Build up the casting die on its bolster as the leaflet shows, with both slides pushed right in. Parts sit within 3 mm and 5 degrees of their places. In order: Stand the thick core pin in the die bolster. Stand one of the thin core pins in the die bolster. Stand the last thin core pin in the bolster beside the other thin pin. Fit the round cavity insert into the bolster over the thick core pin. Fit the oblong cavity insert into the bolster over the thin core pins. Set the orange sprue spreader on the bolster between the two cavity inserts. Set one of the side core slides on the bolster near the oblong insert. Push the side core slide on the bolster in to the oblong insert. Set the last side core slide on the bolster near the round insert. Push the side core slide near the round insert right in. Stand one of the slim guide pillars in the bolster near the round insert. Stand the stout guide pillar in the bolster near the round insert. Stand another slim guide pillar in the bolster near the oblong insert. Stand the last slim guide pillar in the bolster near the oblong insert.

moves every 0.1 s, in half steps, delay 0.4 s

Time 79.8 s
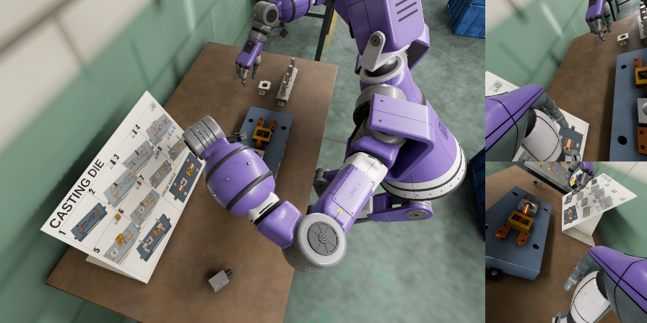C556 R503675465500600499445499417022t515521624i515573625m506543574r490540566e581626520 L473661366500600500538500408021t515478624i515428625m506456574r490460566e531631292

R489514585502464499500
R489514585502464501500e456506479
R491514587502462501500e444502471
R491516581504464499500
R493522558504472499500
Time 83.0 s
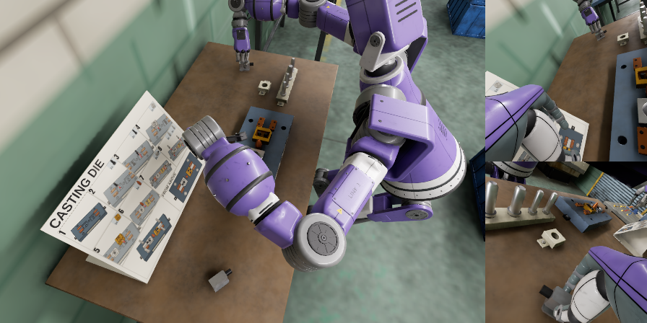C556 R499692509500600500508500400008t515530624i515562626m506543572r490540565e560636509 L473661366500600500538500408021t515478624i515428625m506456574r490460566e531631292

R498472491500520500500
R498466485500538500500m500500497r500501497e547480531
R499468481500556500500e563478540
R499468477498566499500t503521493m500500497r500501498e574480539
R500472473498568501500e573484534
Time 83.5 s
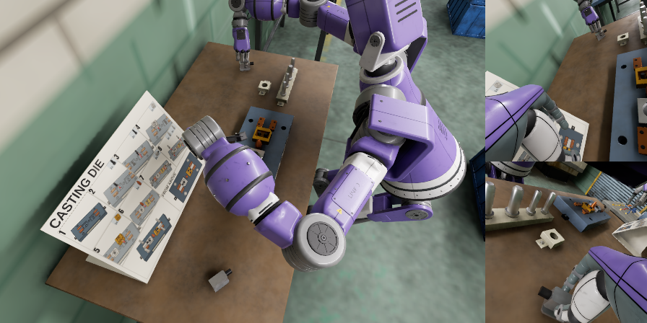C556 R499690509500600501503501400007t515531624i518562626m506543568r490540560e563635511 L473661366500600500538500408021t515478624i515428625m506456574r490460566e531631292

R500474473499570502500t504521493m500501498r500501499e567480528
R497474474499570502500e563478521
R497476474498570501500e552480515
R497478474498570499500e541478510 Le498498499
R500478473500572500500e532476505
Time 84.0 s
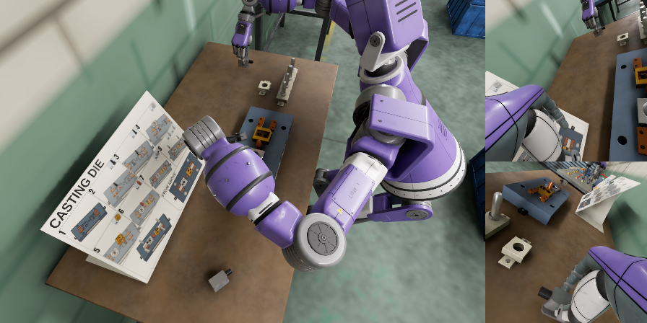C556 R498682503501600501450501413007t515531624i518562626m506544564r490542557e582630520 L473661366500600500538500408021t515478624i515428625m506456574r490460566e531630292

R498478472499570502500e520476502
R498480472498568501500t504521492m500501499r500501499e507474498
R497480474498570499500
R499484475500568500500
R499488477500562500500
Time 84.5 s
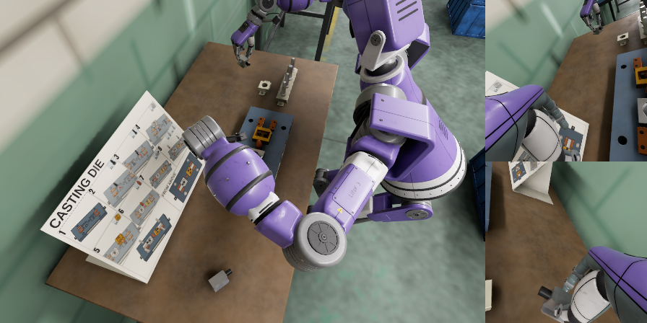C556 R498677496501600501407501463007t516531624i518562626m506544563r490542556e591624522 L473662366500600500538500408021t515478624i515428625m506456574r490460566e531631292

R496500484500546500500
R497508491500530500500
R499508496500514500500
R501502498
Rt504521493
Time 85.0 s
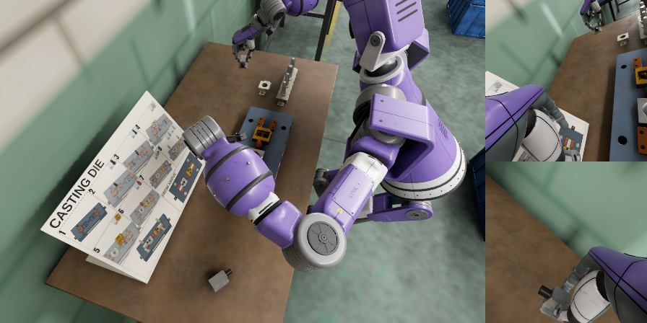C556 R497673489501600500402501522008t516531624i518562626m506545562r490543556e586618520 L473661366500600500538500408021t515478624i515428625m506456574r490460566e531630292

hold
hold
B497503500
B493508500
B488514501
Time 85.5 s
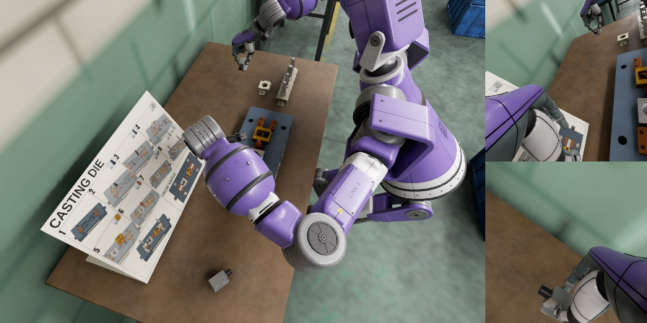C556 R497675488500600500405500531008t517531624i518562626m506545562r490543556e585618520 L473661366500600500538500408021t515478624i515428625m506456574r490460566e531630292

B484519501
B480524500
B476528500
B473531501
B471534501
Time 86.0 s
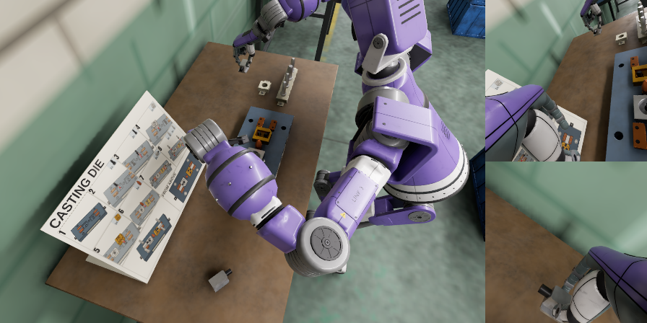C556 R499675483501600500405501531008t518530624i518561626m506545562r490543556e588618513 L475661360500600500538500408021t515478624i515428625m506456574r490460566e534630286

B469535500
B469535500
B470535501
B471534501
B473532501
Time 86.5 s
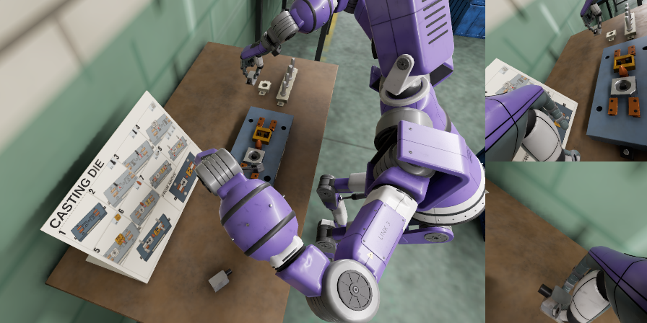C556 R507675463501600500405501531008t518530624i518561626m506545562r490543556e596618492 L484661340500600500538500408021t515478624i515428625m506456574r490460566e543630264

B475529500
B478525500
B482520500
B486516501
B491510501
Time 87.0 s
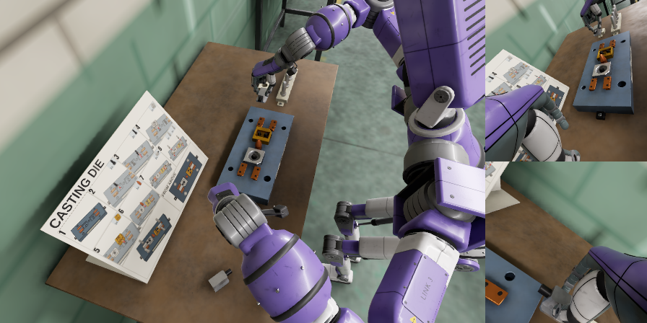C556 R517675440500600500405500530008t518530624i518561626m506545562r490543556e605618470 L493661317500600500539500408021t515478624i515428625m506456574r490460566e553630242

B497505500
hold
hold
hold
hold
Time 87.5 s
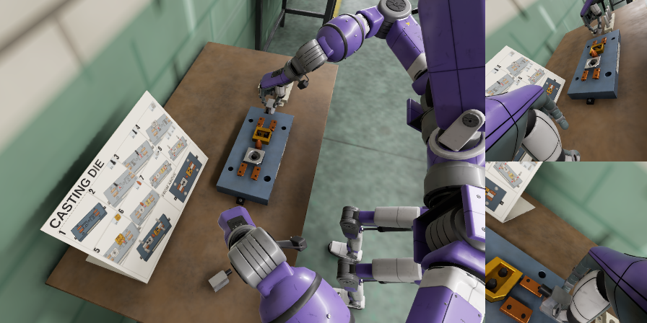C556 R521674428500600500405500530008t518530624i518561626m506545562r490543556e609618461 L498661306500600500539500408021t515478624i515428625m506456574r490460566e557630233

hold
hold
R502500501
R504506499
R506520500
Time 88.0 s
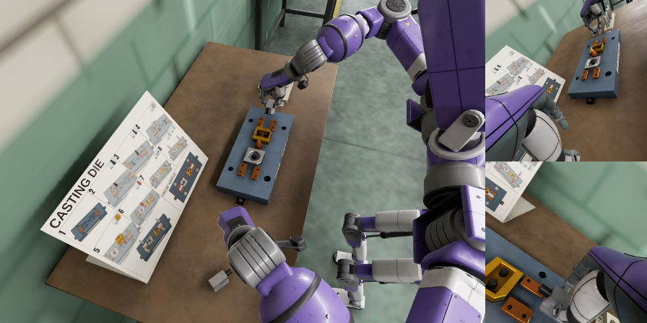C556 R521675429500600500405501530008t518530624i518561626m506545562r490543556e609618461 L498661306500600500539500408021t515478624i515428625m506456574r490460566e556630233

R504530499
R502522501
hold
hold
hold
R499504502502498501500
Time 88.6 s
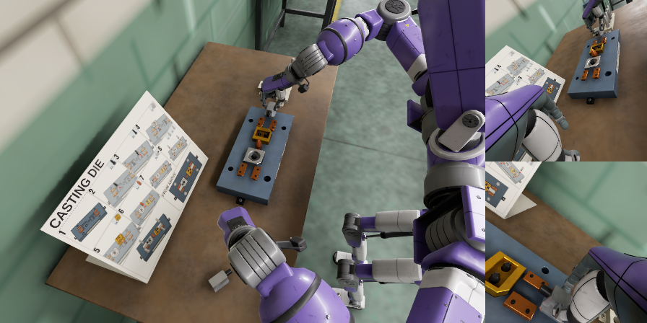C556 R522680429501600500405501530008t518530624i518561626m506545562r490543556e609621462 L498661306500600500539500408021t515478624i515428625m506456574r490460566e556630233

R499510504
R501510502502498499500
R500504500500498500500
R499502496500498500500
R498500493
R497498489
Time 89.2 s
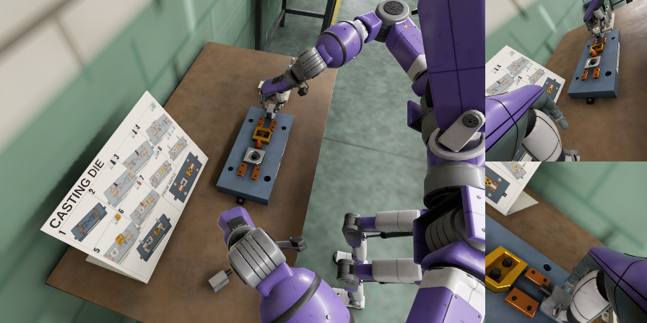C556 R522681429500600501404500529008t518530624i518561626m506545562r490543556e609621462 L498661306500600500539500408021t515478624i515428625m506456574r490460566e556630233

R495500488t502517495i501483494
Rt501506499i500494499
R501500498t500499500i500501500
Rt500499500i500501500
Rt500498500i500501500
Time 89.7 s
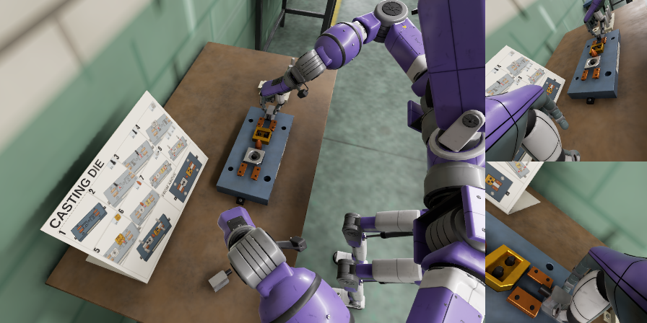C556 R522682428501600501404500528008t518530624i518561626m506545562r490543556e608621461 L498661306500600500539500408021t515478624i515428625m506456574r490460566e556630233

Rt500498500i500502500
Rt500495500i500506500m500499502r500499502
Rt498495500i499507499m500498506r500499505
Rt498497500i498505499m500498507r500499505
Rm500499507r500499505
R499500502t499500500i499500500m500500506r500499505
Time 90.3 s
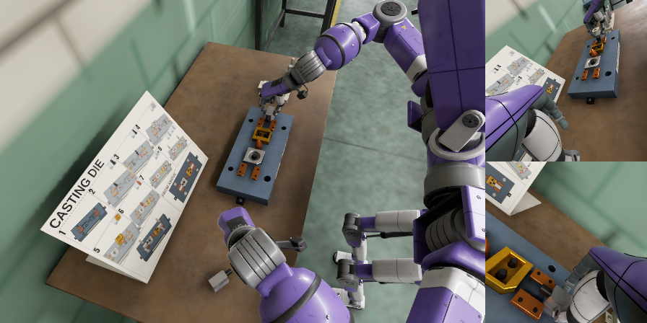C556 R521682427501600501404500528013t518527625i517565626m506545562r490543556e607621461 L498661306500600500539500408021t515478624i515428625m506456574r490460566e556630233

R505502512r500499504
R510504524t499500500r500499503
R512504531
R511504533t499504500i499498500m500500501
R507502525t500506500i500495500
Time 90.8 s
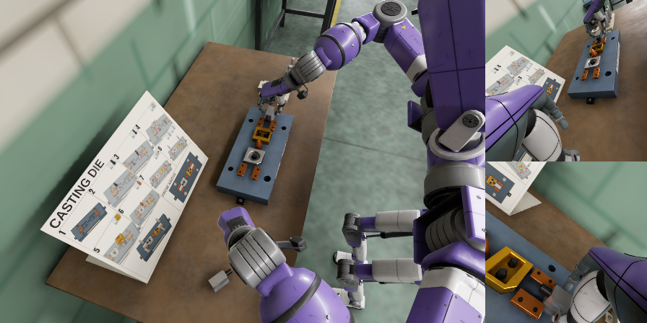C556 R521682427501600501404500528019t516523625i516571625m506543572r490541564e608622461 L498661306500600500539500408021t515478624i515428625m506456574r490460566e556630233

R504500514t500506500i500495500
R501500504t500505500i500495500e504496501
R499500498t500505500i500495500e500494500
R497502495t500505500i500495500e498496499
R498502493t500505500i500494500e496498499
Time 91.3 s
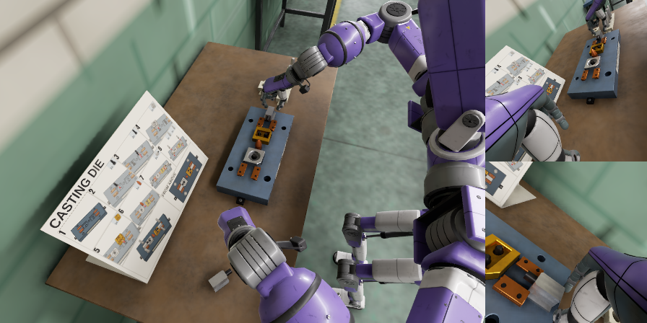C556 R524683435501600501404500528013t515527625i515568626m506543574r490540566e614624463 L498661306500600500539500408021t515478624i515428625m506456574r490460566e556630233

R494498484t500505500i501494500e488496497
R493498475t500501500i500498500e483494495
R492500471t501508498i501492498m500500499e481494494
R491500472t501514495i502486495m500500497r500500497
R492500477t501510497i502490497
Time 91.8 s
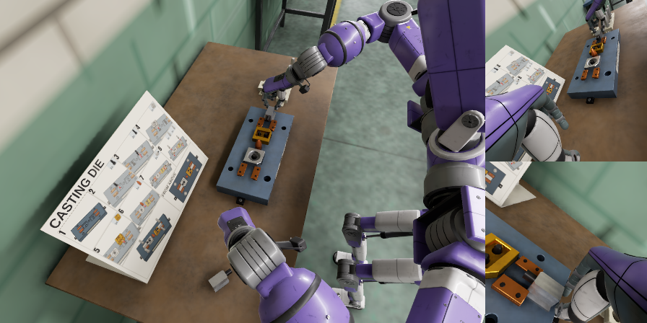C556 R524683434501600501404500528002t515535625i515560626m506543574r490540566e612622463 L498661306500600500539500408021t515478624i515428625m506456574r490460566e556630233

R494500479t501505498i501495498m500500497r500500497
R493500481t501503499i501496499m500500497r500500497
R495500482m500500497
R496500486i500497499m500500497r500500497
R497500489t500503499
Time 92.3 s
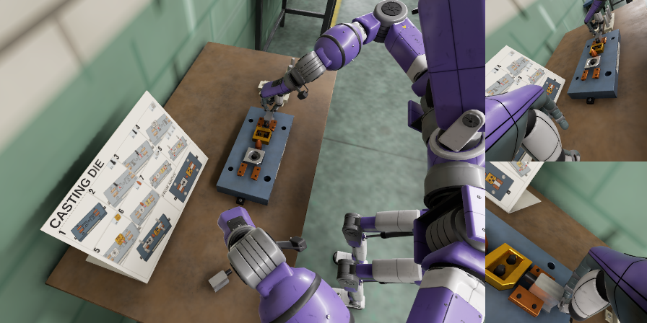C556 R522683427501600501404500528000t515542623i517553624m506543572r490540563e607621461 L498661306500600500539500408021t515478624i515428625m506456574r490460566e556630233

R499498498t501500500i500500499m499500500r499500500
R501496504t500494501i499505501m500499503r500500504
Rt500491501i499508501m500498504r500499506
Rm500499504r500500506
hold
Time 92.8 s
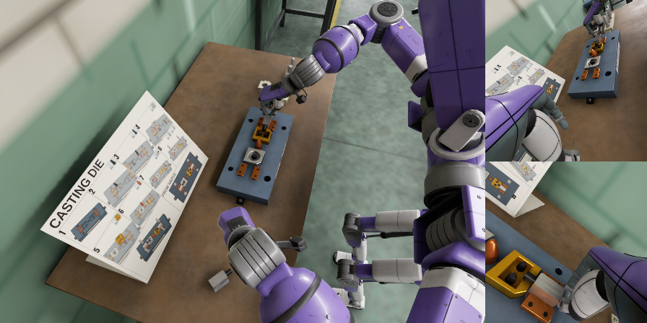C556 R520683423501600501404500528000t515542623i516553625m507543567r490540559e604621460 L498661306500600500539500408021t515478624i515428625m506456574r490460566e556630233

Rm500501502
R500498500 L499502498
R501482502m500501501 L489514488500494500500
R505466512500504500500t500497500i500503500m500501501 L476528474500490500500
R514462536499510502500t500492500i500508500 L464544460500484500500
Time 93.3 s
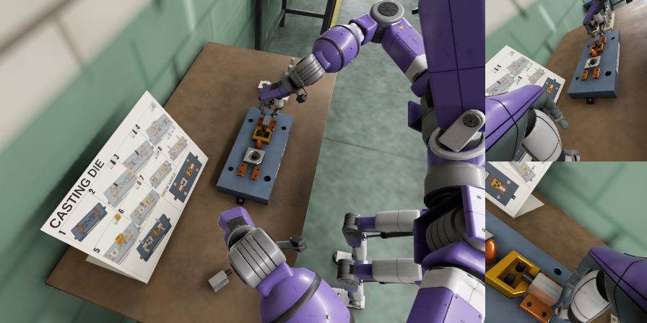C556 R520682424501600501404500528004t515533624i516561625m506542573r490540566e605621460 L498661306500600500539500408021t515478624i515428625m506456574r490460566e556630233

R525468562500518500500e548492514 L454556451500480500500
R533472579498522499500i499505500e556496515 L453564446500478500500
R534476581498524499500 L456564451500480500500
R536478584500524500500 L468556466500486500500
R534482583502524501500 L483542480499492502500
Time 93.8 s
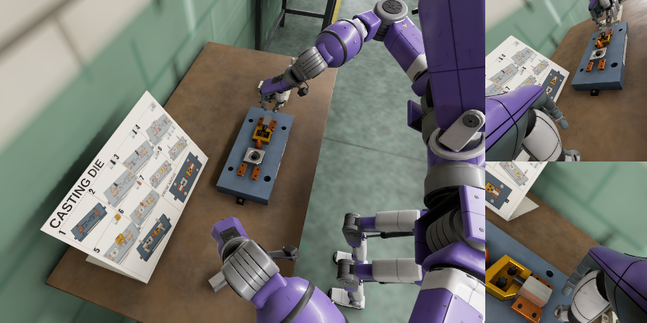C556 R523676429500600501406500533012t515528624i516566625m506544574r490540566e611619462 L492669299500600500547500412021t515478624i515428625m506456574r490460566e558632232

R534486581500524500500 L494524492
R534490577500522500500
R523504555500516500500 L500500500500500500500
R512514531500508500500
R504512514
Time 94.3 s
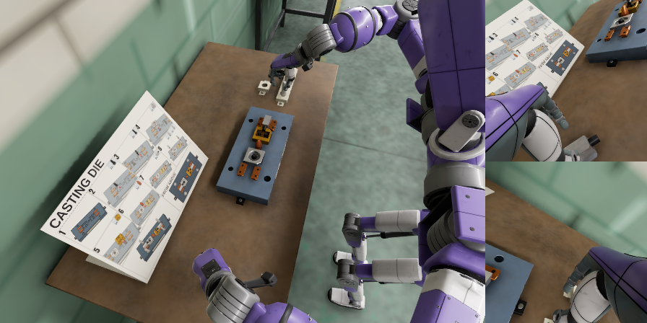C556 R532670452500600500416500554017t515525624i515569625m506544574r490540566e626622465 L483683290500600500558500419021t515478624i515428625m506456574r490460566e559635231

hold
hold
hold
L499512502
R500500500500502500500 L499524502500498500500
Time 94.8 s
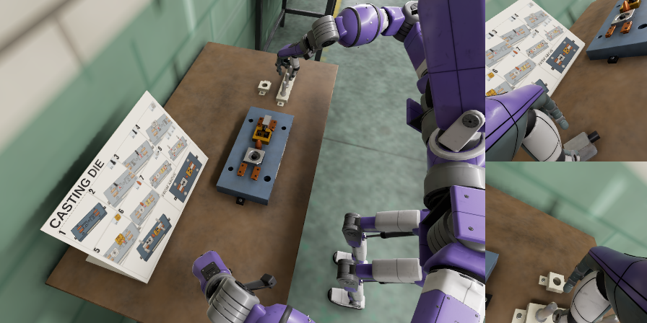C556 R537671462500600500421500562017t515525624i515569625m506544574r490540566e630625466 L483684290500600500559500419021t515478624i515428625m506456574r490460566e559635231

L499530502
L500530500t500498500i500502500
L500526500t500497500i500503500m500500499
L500516500t501491499i501508499m500500497r500500498
L500508500t500497500i500503500m499500500r500499500
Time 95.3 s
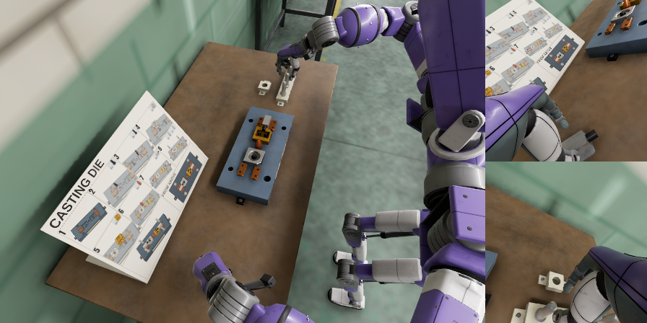C556 R537671462500600500422500562017t515525624i515569625m506544574r490540566e630625466 L483688290500600500559500419021t515478624i515428625m506456574r490460566e558636231

L500504500t500497500i500503500m500500501r500500501
Lt499499501i499502501r500500501
Lt500498500i500504500
Lt500497500i500505500
Lt500496500i500506500
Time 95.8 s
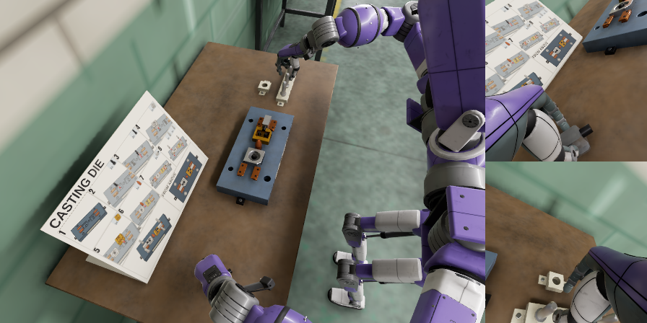C556 R537671462500600500422500562017t515525624i515569625m506544574r490540566e630625466 L483692290500600500559500419013t515472624i516433625m506457574r490460566e558637232

Lt500496499i500504499
Lt501488497i502512496m500500498r500500497
Lt502481493i503519492m500500497
Lt502480493i504520492m500500497r500500497
L500500500t502479493i504520492m500500497r500500497
Lm500500497r500500497
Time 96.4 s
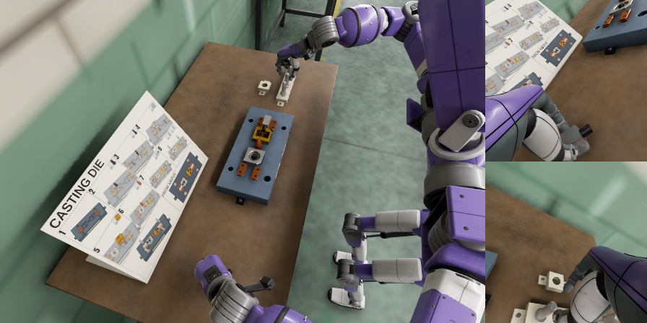C556 R537671462500600500422500562017t515525624i515569625m506544574r490540566e630625466 L483692290500600500559500419008t515470624i515437626m506456574r490460566e558637232

L501498502m500500497r500500497
L503486511500498500500m500500497r500500497
L505472525500494500500
R500500500 L512466552500486500500t503479493m500500497r500499497
L519468577500480500500
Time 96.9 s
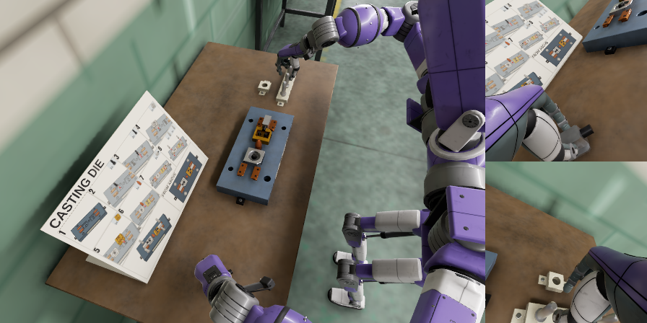C556 R537671462500600500422500562017t515525624i515569625m506544574r490540566e630625466 L483692290500600500559500419007t515469624i517438625m507456569r490460560e558637232

L521472592500476500500m500500497e471486521
Re500492500 L520476594500474500500m500499498r500499499e462488528
L522478596500474500500e455496539
L522482594500474500500e451496546
L522482594502474501500e449494554
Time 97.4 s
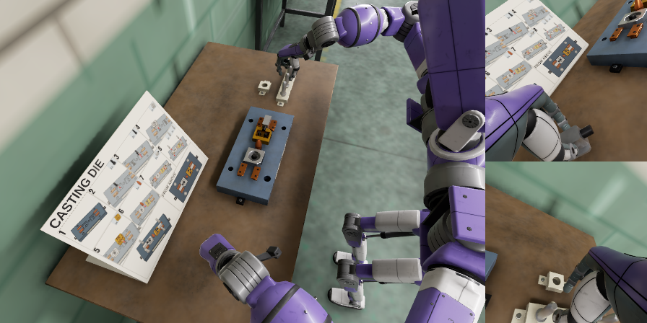C556 R537671462500600500422500562017t515525624i515569625m506544574r490540566e630625466 L487685306500600500570500429007t515469624i517438625m507456565r490459557e554635234

L523482597502474501500e446494563
L522484594500474500500e442494575
L522486594500474500500t504479493m500500499r499499500e444494583
L521486592500474500500e449492593
L518488587502476501500e459490590
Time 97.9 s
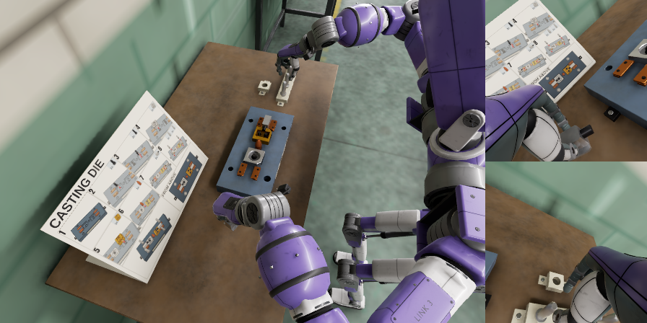C556 R537671462500600500422500562017t515525624i515569625m506544574r490540566e630623465 L493680332500600500585500448008t515469624i517438625m507455563r490458556e541634248

L516506565500482500500
L510514536500490500500
L504508516
L501502502500498500500
hold
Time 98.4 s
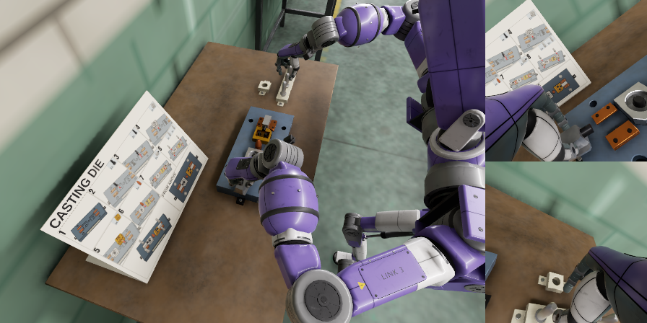C556 R537671462500600500422500562017t515525624i515569625m506544574r490540566e630624465 L498678355500600500595500468008t516469624i517438625m507455562r489457556e529632271

hold
L500506500498496501500
L501512498498494501500
L500510500498494501500
L500506500t504479493
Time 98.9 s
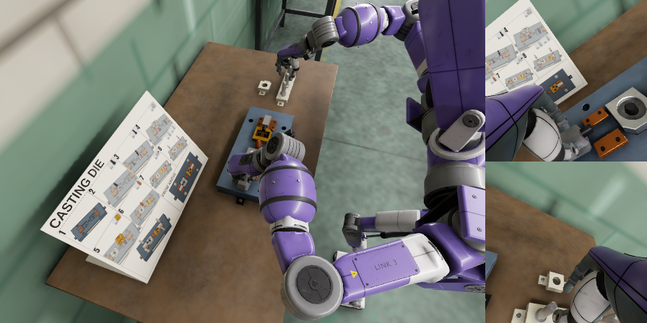C556 R537671462500600500422500562017t515525624i515569625m506544574r490540566e630624465 L499680357500600500595500470008t516469624i517438625m507455562r489457556e528633273

L501502504
L504500507
L505500512
L503502511t503484495i501515495
L502502507t501494499i500505499
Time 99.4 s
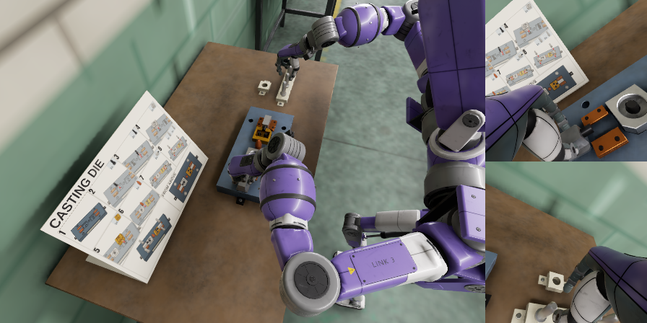C556 R537671462500600500422500562017t515525624i515569625m506544574r490540566e630624465 L499682357499600498597500474008t516469624i517438625m507455562r489457556e527634275

Lt500501500i500499500
Lt500501500
Lt501502500i501499500
Lt501502500i501498500
Lt500505500i500495500m500501502r500501501
Li498494500m500501506r500501505
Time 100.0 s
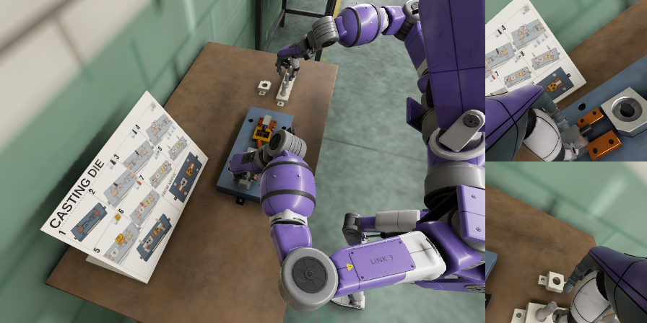C556 R537671462500600500422500562017t515525624i515569625m506544574r490540566e630624465 L500682359499600498597500474011t516471624i517436626m507455562r489457556e527634277

Lt499503500i498496500m500501508r501503506
Li498498500m500501507r501502507
L499500498t499501500m500500506r500501505
L496502486
L493504475r500500502
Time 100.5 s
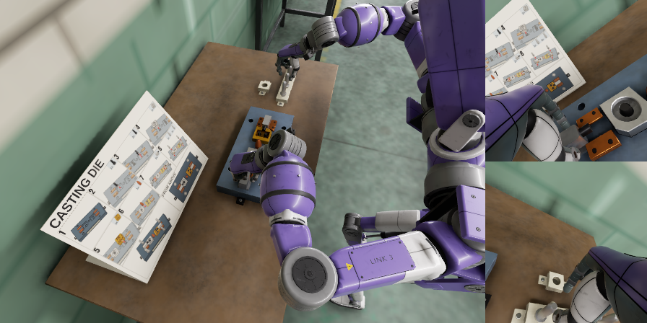C556 R537671462500600500422500562017t515525624i515569625m506544574r490540566e630624465 L500682359499600498597500474018t516476624i516430626m507456568r490459560e527634277

L489504466
L489504466t500497500i500503500
L493502475t500495500i500506500
L495502488t500495500
Lt500495500i500506500
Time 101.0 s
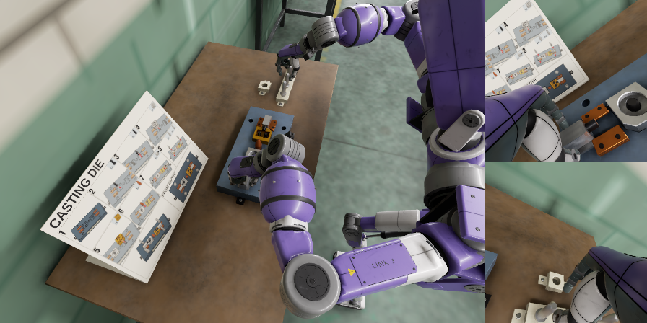C556 R537671462500600500422500562017t515525624i515569625m506544574r490540566e630624465 L498683354499600498597500474019t515477624i515430626m507457574r490460566e528635273

L500500500t499496500i500506500e499492502
L501500502t499496500i500506500
L504500507t500496500i501506500
L506500516t500495500i501505500
L507500525t500495500
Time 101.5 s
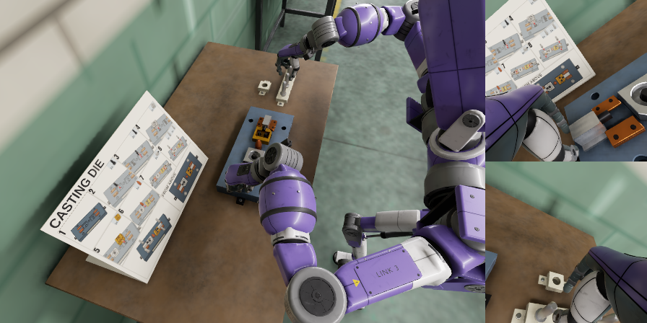C556 R537671462500600500422500562017t515525624i515569625m506544574r490540566e630624465 L497683351499600498597500474008t515470624i515438626m507456574r490460566e529635269

L508500529t500499499i500503499
L509498528t501493498i501509497m500500499r500500499
L509498526t501492498i501510497m500500497r500500497
L506500521t501492498
L507500519t501494498i501506498m500500497r500500497
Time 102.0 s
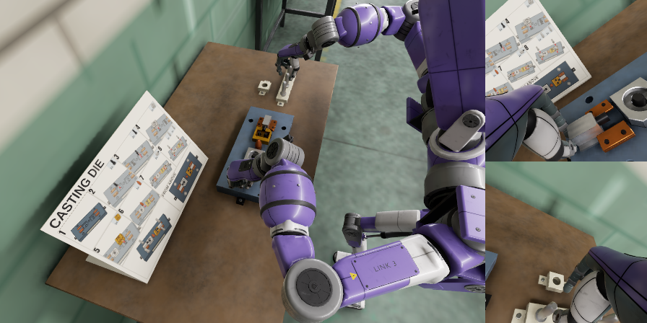C556 R537671462500600500422500562017t515525624i515569625m506544574r490540566e630624465 L498683355499600498597500474000t514464624i516444626m507456574r490460566e528635274

L506500516t501497499i501503499m500500497r500500497
L506500514t500499500i500501499m500500497
L503500511i500500499r500500498
L501498504t501501500i500498500m499500500r500499500
L499498496t500504501i499494501m500501503r500500503
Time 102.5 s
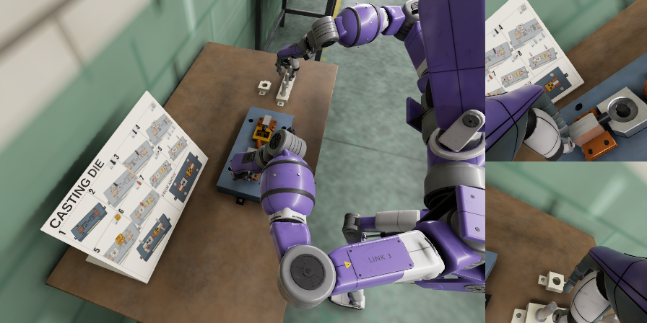C556 R537671462500600500422500562017t515525624i515569625m506544574r490540566e630624465 L500683361499600498597500474000t515460623i517449625m507456570r490460562e526635279

Lt501507501i499491501m500502504r500500505
L499498498t500506501m500501504r500500505
hold
Lm500499502r500500501
R500502500 L500498500
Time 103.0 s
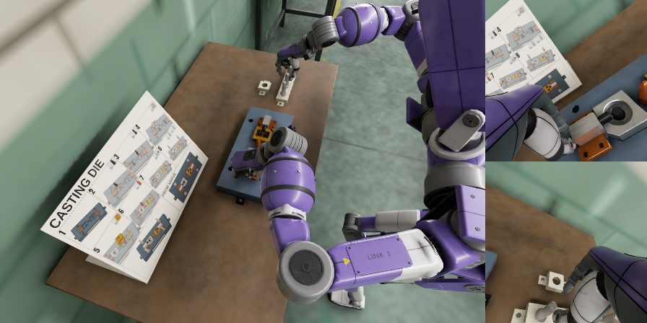C556 R537671462500600500422500562017t515525624i515569625m506544574r490540566e630624465 L501683362499600498597500474000t515464624i516443625m506457571r490460563e526635280

R499514498 L497480497m500499501e500482500
R499528498501500498500 L492460491500504500500t500503500i499498500
R499534498 L478446475501512498500t500508500i499492500
R498536499t500502500i500497500 L461436455501520498500t500513500i499487500
R501528498t500503500r500500499 L451434446500526500500t500516500i500483500
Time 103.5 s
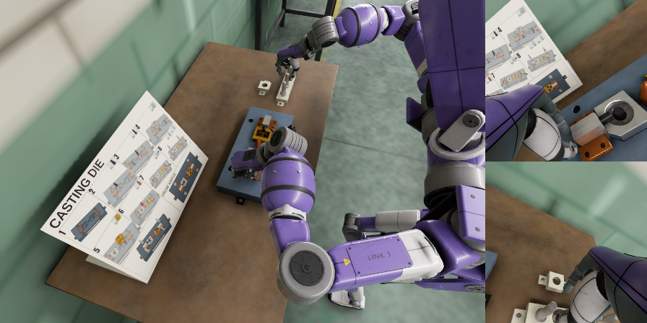C556 R537672462500600500422500562017t515525624i515569625m506544574r490540566e630624465 L500681362499600498597500474005t515468625i516439625m506457574r490460566e526633280

R500518500t500507499i501492499m500500497r500500497 L450436443502528501500t500518500i500482500
R500512500t500503500i500496500m499500500r501500500 L447436440502530499500t500518500i500483500
Rt500503500i500496500m500500501r500500501 L447440440501530498500t500518500i500483500e518480461
Ri500497501 L449444441500528500500t500518499i500483499
Rt500502500i500495500 L452450444500526500500t500515498i500486498
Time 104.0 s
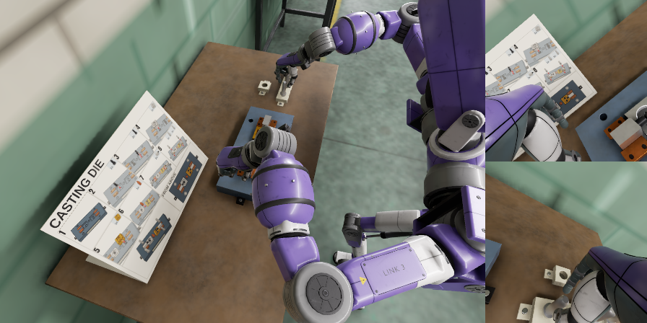C556 R537680462500600500422500562012t515528624i515565625m506544574r490540565e629626466 L490664350499600499590500456032t515485625i515420625m506456574r490460566e530628267

Rt500503501i501495500 L463472458500520500500
Ri501494500 L474496474500514500500
Rt500503499i501495498 L489504488
Rt500508497i501490496m500500497r500500498
Rt501514495i502487494r500500497 L500500500
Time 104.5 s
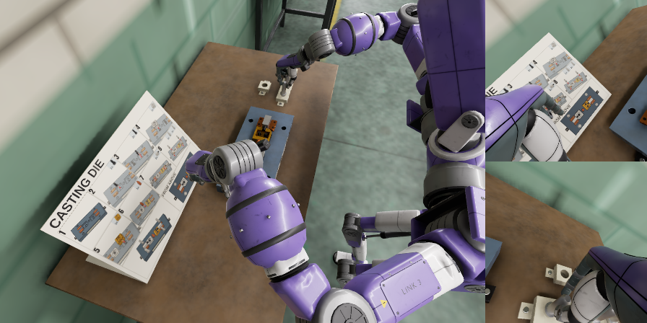C556 R536681462500600500422500562006t515531624i516560626m506544574r490540566e629626466 L477651335500600500576500435070t515511623i515395624m506456574r490460566e534625260

Rm500500497
R500496500t502515496i502487496m500500497r500500497
R500476500m500500497r500500497
R495456494500498500500m500500497
R474450469500496500500m500500497r500501497e470474495
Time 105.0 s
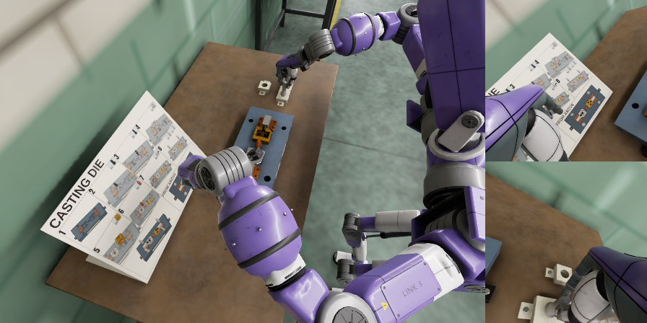C556 R537681462501600500422500562004t515532624i516557625m507544572r490540564e629626466 L475651334500600500574500433071t515512623i515395624m506456574r490460566e534625259

R451454442500492500500e443460489
R439464425500490500500i503486495m500500497r500501497 L498502499
R438476421500490500500
R439480417500490500500m500500497r500501498
R442484416500490500500e422470468
